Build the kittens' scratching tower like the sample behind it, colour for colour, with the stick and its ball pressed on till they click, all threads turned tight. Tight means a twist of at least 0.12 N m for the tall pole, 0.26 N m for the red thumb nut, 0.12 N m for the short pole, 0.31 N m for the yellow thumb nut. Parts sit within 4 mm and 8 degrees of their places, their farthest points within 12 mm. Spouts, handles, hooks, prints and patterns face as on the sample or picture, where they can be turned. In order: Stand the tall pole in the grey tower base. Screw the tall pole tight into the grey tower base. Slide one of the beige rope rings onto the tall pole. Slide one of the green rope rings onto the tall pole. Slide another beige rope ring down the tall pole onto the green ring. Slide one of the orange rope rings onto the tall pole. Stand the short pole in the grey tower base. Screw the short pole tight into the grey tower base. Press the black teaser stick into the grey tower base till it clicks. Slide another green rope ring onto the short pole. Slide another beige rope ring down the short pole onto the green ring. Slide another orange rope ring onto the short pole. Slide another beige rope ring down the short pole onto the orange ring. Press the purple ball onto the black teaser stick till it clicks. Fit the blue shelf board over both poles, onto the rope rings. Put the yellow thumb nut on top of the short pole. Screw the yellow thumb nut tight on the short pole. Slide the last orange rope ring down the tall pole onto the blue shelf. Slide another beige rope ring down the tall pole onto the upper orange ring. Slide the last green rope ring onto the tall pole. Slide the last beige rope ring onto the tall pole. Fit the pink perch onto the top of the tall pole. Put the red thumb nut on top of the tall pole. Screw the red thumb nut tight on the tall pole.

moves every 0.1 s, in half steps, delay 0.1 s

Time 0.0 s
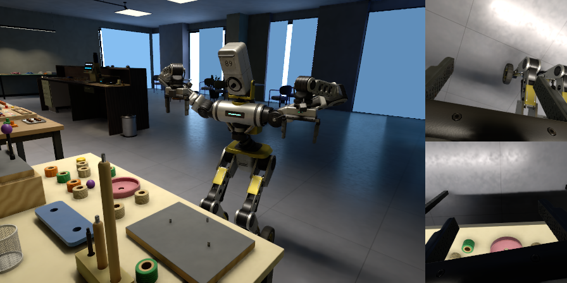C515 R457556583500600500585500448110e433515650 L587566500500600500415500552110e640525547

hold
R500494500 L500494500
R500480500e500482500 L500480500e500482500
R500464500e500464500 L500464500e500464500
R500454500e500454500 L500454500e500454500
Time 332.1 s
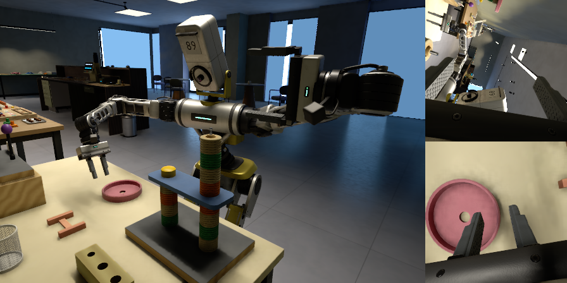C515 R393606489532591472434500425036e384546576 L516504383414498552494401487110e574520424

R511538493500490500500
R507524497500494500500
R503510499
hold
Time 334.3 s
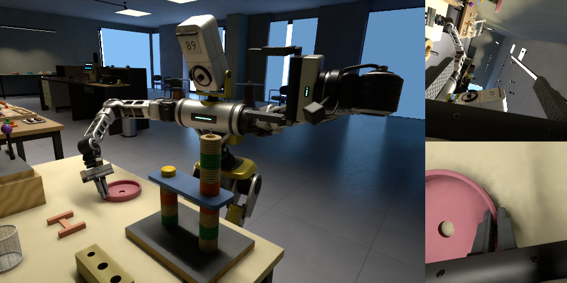C515 R396626487534590474439500421006e381549568 L516504383414498552494401487110e574520424

R498472499
R497446498500504500500
R494424498500508500500
R489410498500512500500
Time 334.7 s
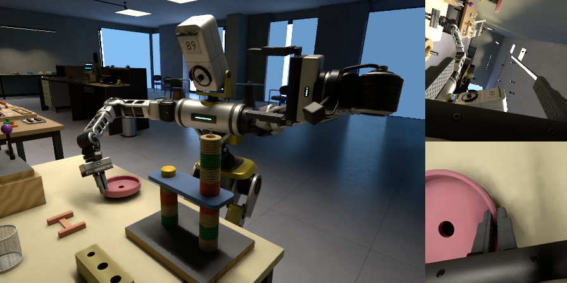C515 R395617487533590473437500422006e382548570 L516504383414498552494401487110e574520424

R486402496500516500500
R484398492501520498500
R481398493501524498500
R481398493501524498500
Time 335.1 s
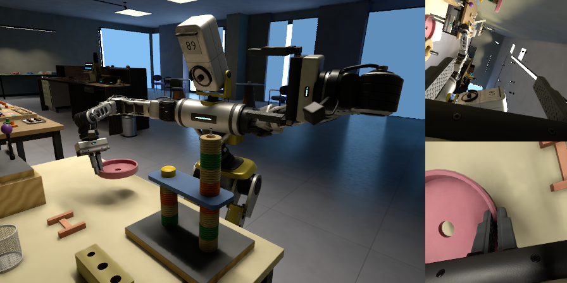C515 R392596486529590469428500431006e383546574 L516504383414498552494401487110e574520424

R481396493500524500500
R481396493500524500500
R480398494500524500500e496478483
R478398493500524500500e495474478
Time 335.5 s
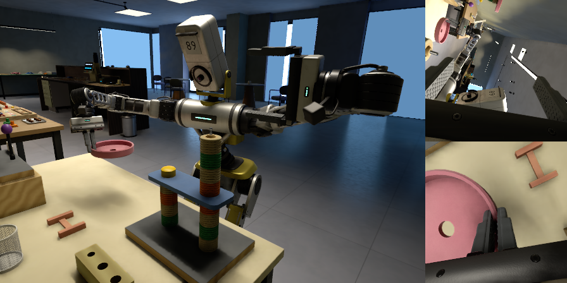C515 R388574485523590464416500445006e383543574 L516504383414498552494401487110e574520424

R481396493500524500500e493472474
R481398493501524498500e493468467
R481398493501524498500
R480398494500524500500
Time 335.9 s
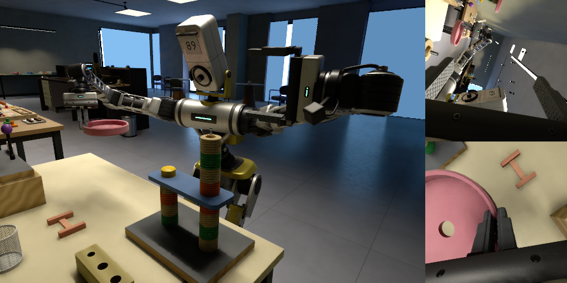C515 R383552483517591461408501461006e381537569 L516504383414498552494401487110e574520424

R480402494500522500500
R483416494500520500500
R487434494500516500500
R492456497500510500500
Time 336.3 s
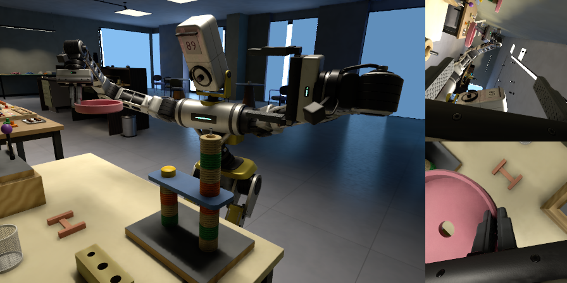C515 R379532482510591459403500476006e381529560 L516504383414498552494401487110e574520424

R496472500500506500500
hold
R498496499
hold
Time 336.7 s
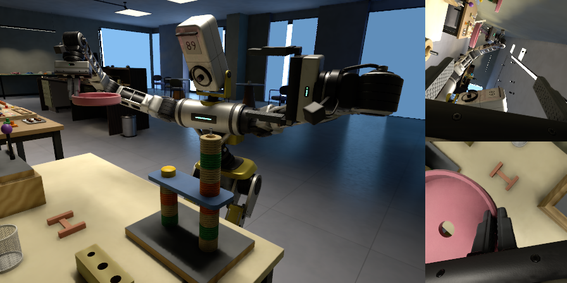C515 R379527482509591459402500480006e381526557 L516504383414498552494401487110e574520424

hold
hold
B500500504
B500500512
B500500521
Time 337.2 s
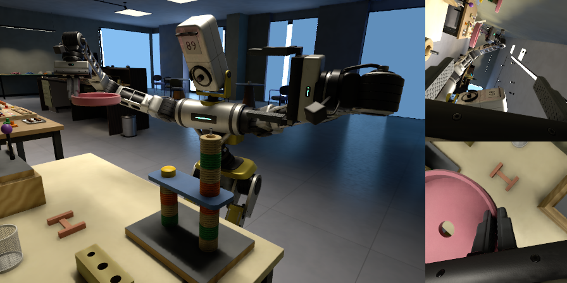C515 R379527481509591459402500479006e381526557 L517504383414498551494401487110e574520425

R503500499 L503500499 B500500530
R501500498 B500500538
R501498498 B500500546
R501498498 B500500553
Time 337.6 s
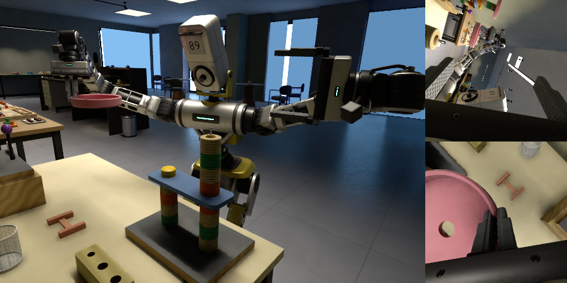C515 R384527468513591460405500470006e379526546 L531504385410498543496401487110e583520431

L502500501 B500500559
B500500565
L502500501 B500500570
R503500499 B500500574
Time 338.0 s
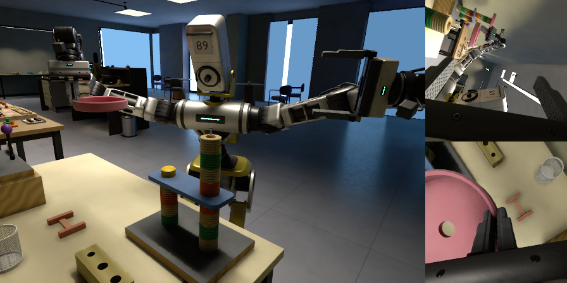C515 R397527447520591463412500453006e378526523 L557504392403498525498401486110e599520446

B500500578
L502500501 B500500581
R500498500 B500500582
B500500582
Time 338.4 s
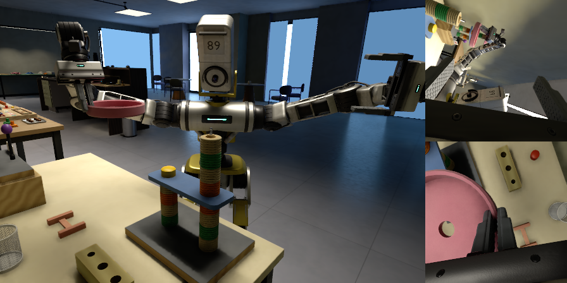C515 R420527423528591469425500433006e382526494 L588504408400498502502401486110e615520470

B500500582
B500500581
L500500500 B500500579
B500500576
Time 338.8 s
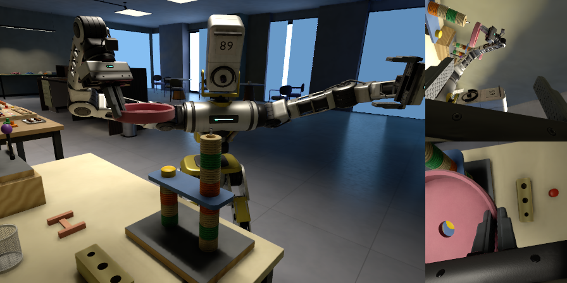C515 R452527404536591478446500416006e399526458 L618504435403498474505401487110e628520505

B500500572
B500500567
L498500499 B500500562
B500500556
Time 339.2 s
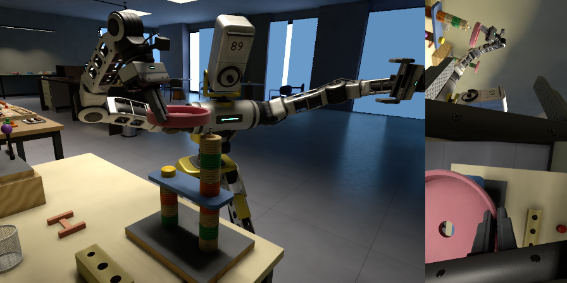C515 R475527396539591484463500407006e411526442 L633504457410498457508401488110e630520525

R497500501 B500500548
B500500541
L498500499 B500500533
B500500525
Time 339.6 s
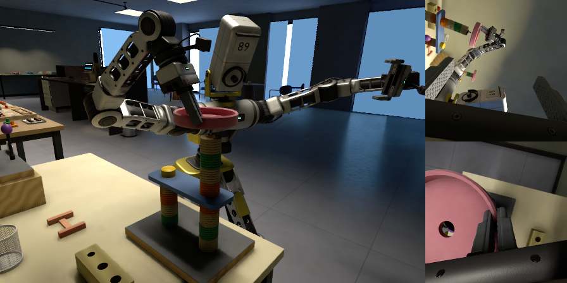C515 R494527393541591490476500403006e425526429 L642504475417498445509401490110e629520544

B500500516
R497500501 L499500497
hold
hold
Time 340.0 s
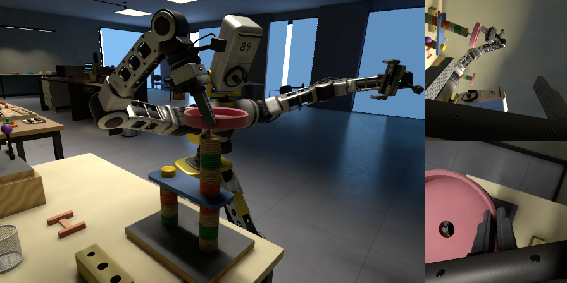C515 R499527392541591492480500402006e430526425 L644504480419498442509401490110e628520550

R500498500
L500500500
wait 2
R490502501500502500500
R483504501500506500500
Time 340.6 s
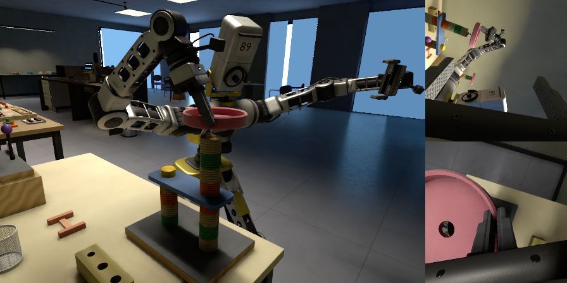C515 R499527392541591491480500402006e430526425 L644504480419498442509401490110e628520550

R485514502
R490524501
R496532500
R497530501
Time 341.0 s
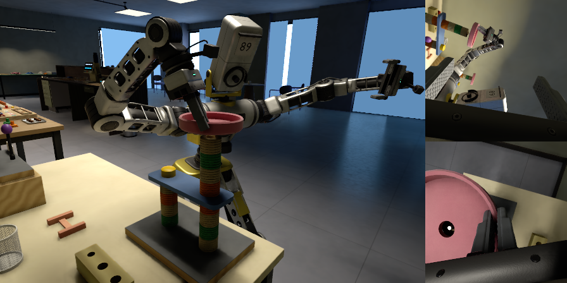C515 R496531393541591490477500403006e427528426 L644504480419498442509401490110e628520550

R499526502
R500518500
R500510500
hold
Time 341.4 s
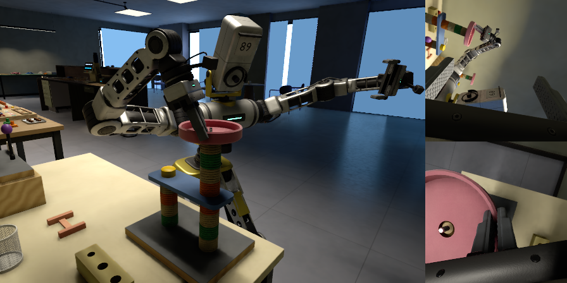C515 R496536393541591490477500403006e425531427 L644504480419498442509401490110e628520550

hold
hold
R500500500499500502522
hold
hold
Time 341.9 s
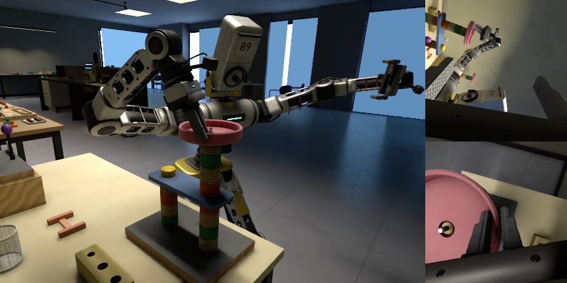C515 R495536393541591490477500403028e425531427 L644504480419498442509401490110e628520550

hold
R500494500
R500482500
R497470498
R487460494
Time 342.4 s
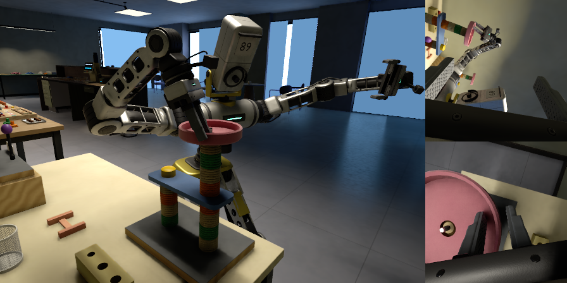C515 R495534393541591490477500403028e426530426 L644504480419498442509401490110e628520550

R466474486501496503500
R441506474502494508500
R423536465501492510500
R417554462501490510500
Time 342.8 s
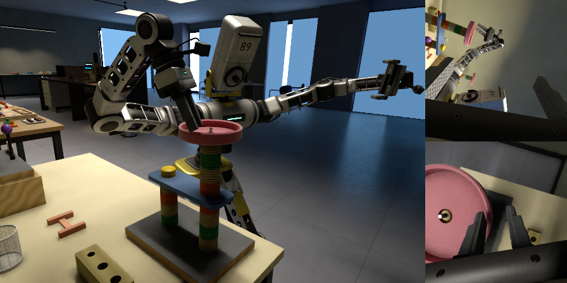C515 R488530390539592492479500402028e426529426 L644504480419498442510401490110e628520550

R421562464502490511530
R426568467502490511500
R429574470500490512500
R432580469500490512500
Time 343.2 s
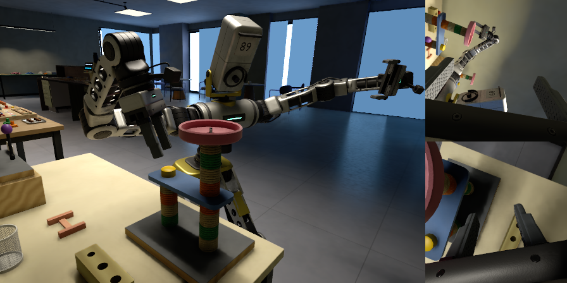C515 R472543382532595496487500401058e420536430 L644504480419498442509401490110e628520550

R435582471500490512500
R437582472498490511500
R437582472498490511500
R437582472500490512500
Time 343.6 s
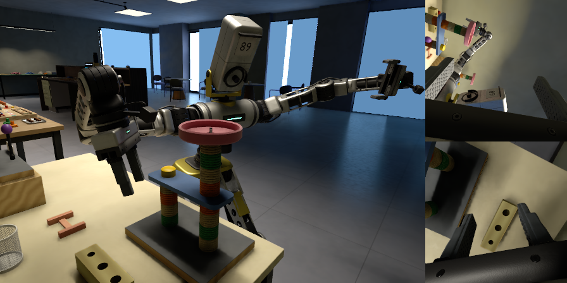C515 R456563375524597498496499400058e414542435 L644504480419498442509401490110e628520550

R437584472500490512500
R435584471500490512500
R435582471500490512500
R438582470499490509500
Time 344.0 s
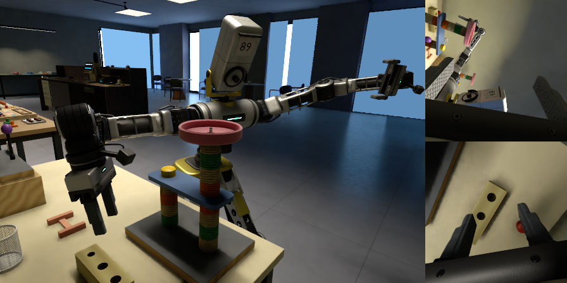C515 R442581369516599499503499400058e413544436 L644504480419498442509401490110e628520550

R438582470498490511500
R437582472500490512500
R437580472500490512500
R437580472498492511500
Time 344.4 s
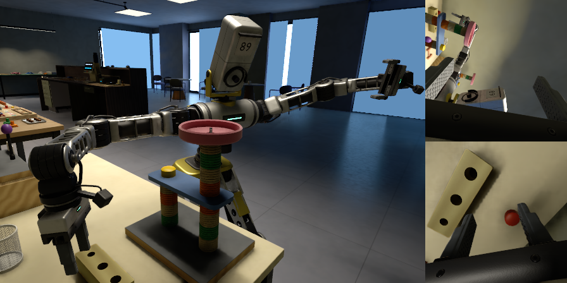C515 R428599363508600501511500401058e415545433 L644504480419498442509401490110e628520550

R445574475499492509500e526502474 Le500500500
R455560478499492509500
R465540480498494506500
R478530491500496504500
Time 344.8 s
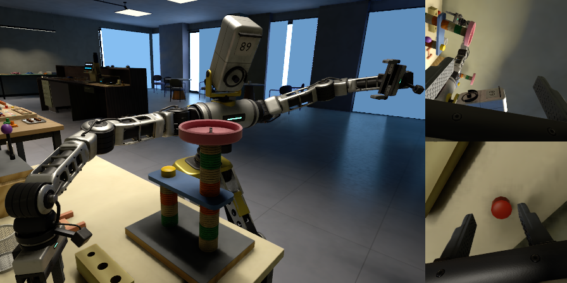C515 R417613357501600500517500401058e422547428 L644504480419498442509401490110e628520550

R487516494
hold
hold
hold
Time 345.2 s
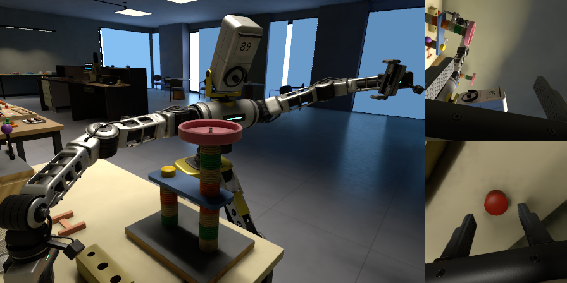C515 R414616356500600500518500402058e423548427 L644504480419498442509401490110e628520550

hold
hold
R500514500
R502528501
R502540501
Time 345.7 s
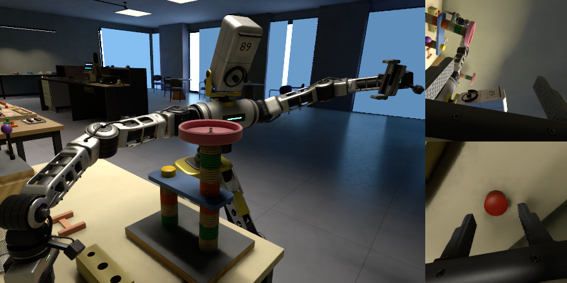C515 R415618356500600500518500402058e423548426 L644504480419498442509401490110e628520550

R500546500
R500540500
R500528500
R500512500
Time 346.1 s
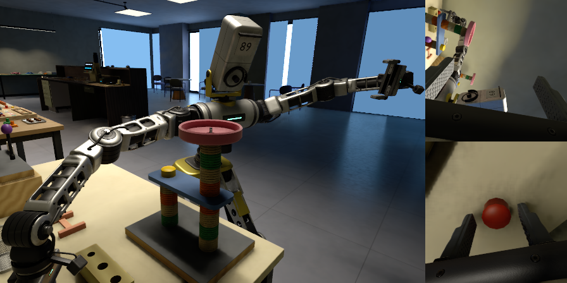C515 R415626356500600500518500402058e425551425 L644504480419498442509401490110e628520550

R500504500
hold
R500500500500502500460
R500500500500502500460
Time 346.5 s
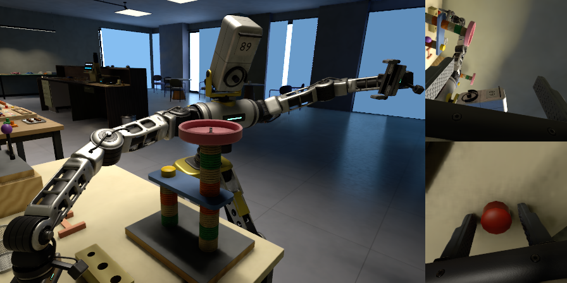C515 R415628356500600500518500402047e426552424 L644504480419498442509401490110e628520550

R500500500500500500460
R500500500500500500490
R500500500500500500490
R500500500500500500490
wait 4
R500486500
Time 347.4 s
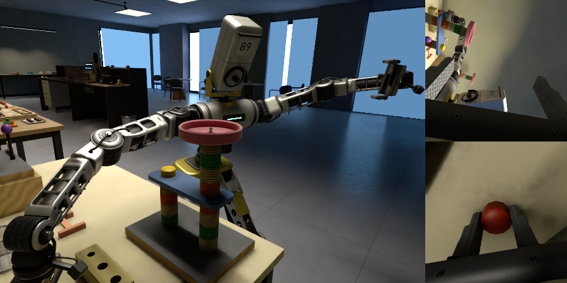C515 R415628356500600500518500402037e426552424 L644504480419498442509401490110e628520550

R502468501500498500500
R508444503500494500500
R517424503500490500500
R529408506500484500500
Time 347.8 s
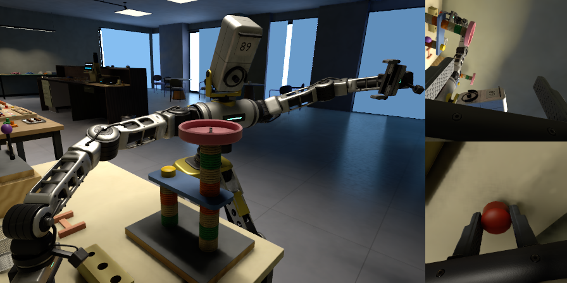C515 R416619357500600500521500402037e423549426 L644504480419498442509401490110e628520550

R541404510500478500500
R549402509500472500500
R552402511500470500500
R552402511500470500500
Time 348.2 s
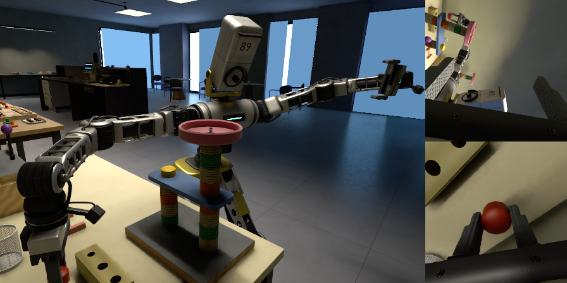C515 R425598358500600499537499407037e418544430 L644504480419498442509401490110e628520550

R552402511502470501500
R553402510503470499500
R553402510501472498500
R554402513500472500500e523466486
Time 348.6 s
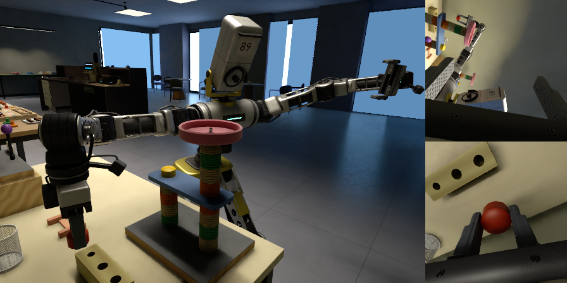C515 R436577361500600500557500418037e420541429 L644504480419498442509401490110e628520550

R552404511500470500500
R550406510500470500500
R550412510502472501500e535440489
R550410510502472501500e536420499
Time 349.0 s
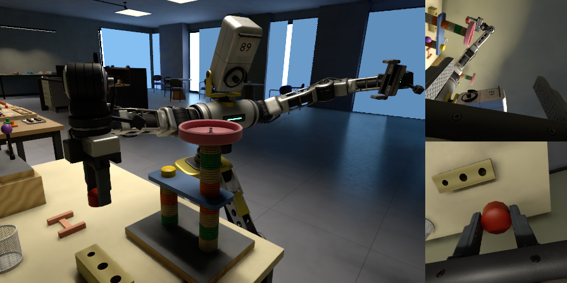C515 R449554364500600500575500434037e427530425 L644504480419498442509401490110e628520549

R550406515500472500500e538410507
R554414520498472499500e536420511
R555424525498472499500e534432514
R560438533500470500500e528442515
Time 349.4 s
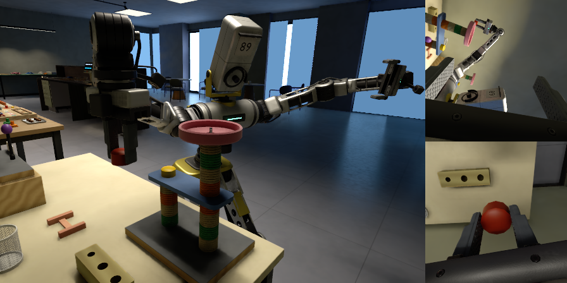C515 R459537367500600499586500449037e433516427 L644504480419498442509401490110e628520550

R562448541500470500500e522452518
R564460548500470500500e513464517
R567472554501470498500e506474516
R571486564503470499500
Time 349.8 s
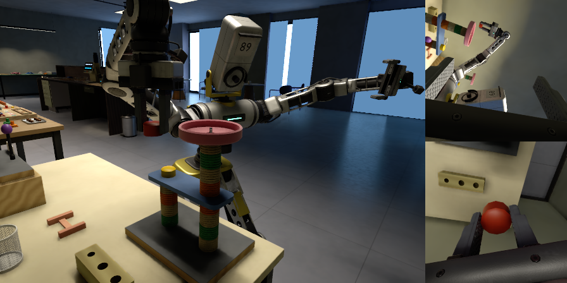C515 R472527376500600499595500470037e438505431 L644504480419498442509401490110e628520549

R574496570502470501500
R575504576500472500500
R574508578501472498500e500490507
R567510570501474498500e503488507
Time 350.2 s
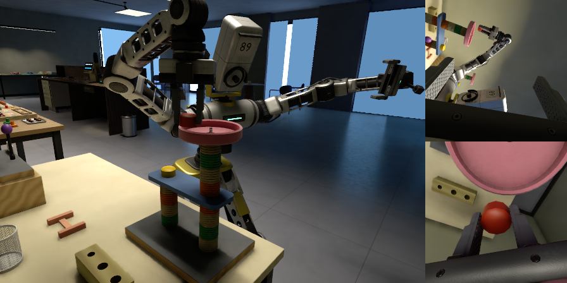C515 R488526392499600499600501492037e438503433 L644504480419498442509401490110e628520549

R557510560501478498500e508490503
R541506540501484498500
R524504525501490498500
R511502512
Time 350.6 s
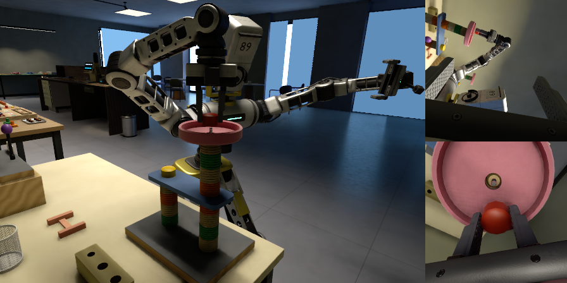C515 R499528403500600500600500507037e439501434 L644504480419498442509401490110e628520550

hold
R500500500
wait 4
R499502509
R498504518499500502500
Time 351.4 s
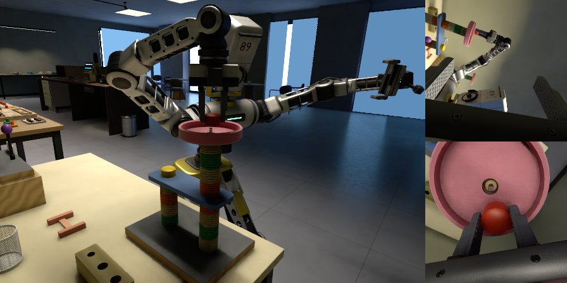C515 R499528404500600500600500507037e439501434 L644504480419498442509401490110e628520550

R497504527
R497504531e489514495
R497508527
R499512516
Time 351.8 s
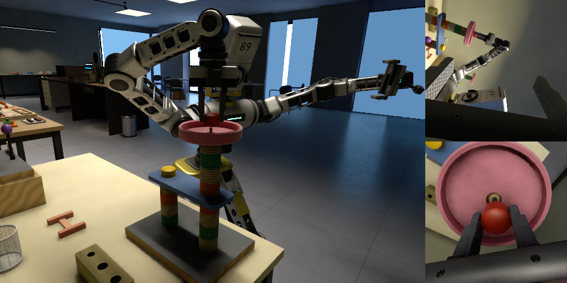C515 R499530411500600499600500507037e436503434 L644504480419498442509401490110e628520550

R502510508
R501508503
hold
hold
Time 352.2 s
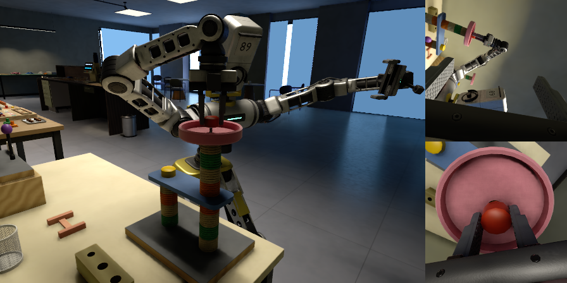C515 R499532412500600500600500507037e436504433 L644504480419498442509401490110e628520550

hold
R500502500
hold
R500504500
R500506500
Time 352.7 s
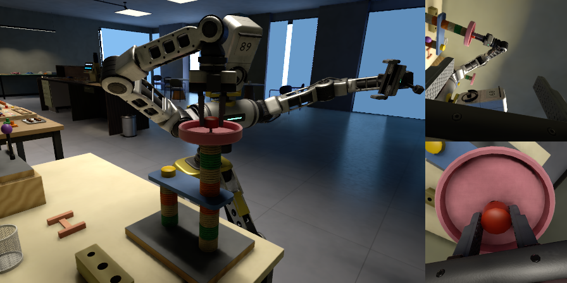C515 R499532412500600500600500507037e436504433 L644504480419498442509401490110e628520550

R500508500
R500508500
hold
hold
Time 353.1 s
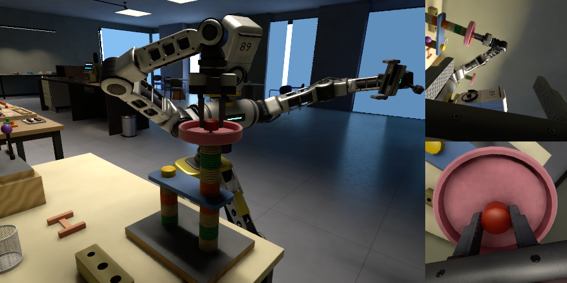C515 R499534412500600500600500507037e435504433 L644504480419498442509401490110e628520550

hold
R500504500
R500506500
R501508498
R501508498500506500500
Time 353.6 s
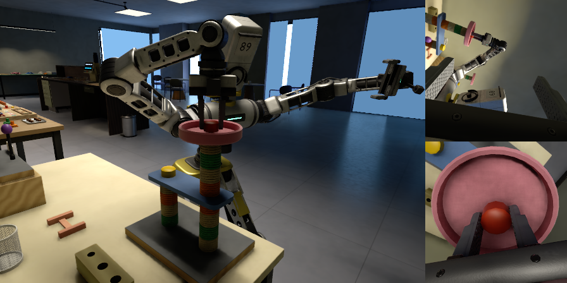C515 R499535412500600500600500507037e435505433 L644504480419498442509401490110e628520550

R501506498500544500500
R501504498500584500500e500500500
R501504498500604500500
R501504498500610500500e499504497
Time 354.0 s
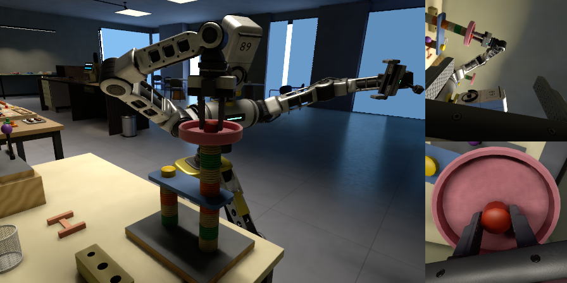C515 R499535412499600500591500458037e435505433 L644504480419498442509401490110e628520550

R501504498500610500500
R499504497500610500500e499504497
R499504497498610499500
R501504498498610499500e499504497
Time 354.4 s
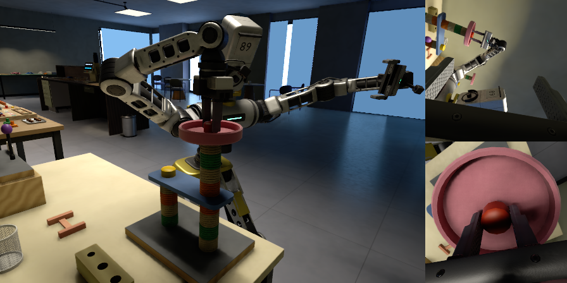C515 R499535412500600500533500406037e435505433 L644504480419498442509401490110e628520550

R501504498500608500500
R499504497500608500500e498502499
R500502500497610501500
R500502500497610501500e499500502
